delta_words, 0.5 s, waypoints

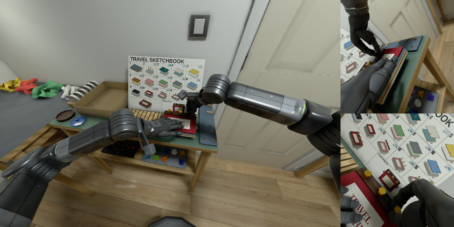R 98 381 411, -5 100 0, -17 -1 99, 7, tips 18 36 124, 23 55 125, 6 62 125, -10 42 56, -22 41 51. L -29 427 285, 9 99 8, -77 12 -62, 30, tips 56 -104 75, 27 -143 96, 5 -154 101, -18 -145 98, -40 -123 85. Base. Head 4 33. Camera 1258, -1 68 73, 100 1 0

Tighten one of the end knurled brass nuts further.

R away 2 tipaway 0 close 7t501521492i499489496m500486495r500502499l500501499 L left 3 down 10 near 2 tipnear 3 tipleft 3 close 15t500500500i500500500m499524520r500501501l500501501 B500500500
